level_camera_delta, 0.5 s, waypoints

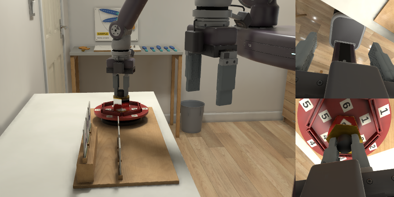R -94 330 1206, 0 100 -1, -99 0 15, 25. L 115 171 634, 0 100 0, -41 0 91, 94. Base. Camera 444, 0 28 96, 100 -1 0

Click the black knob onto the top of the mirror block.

R500494501500500499475 L498500501500500500500 B500500500
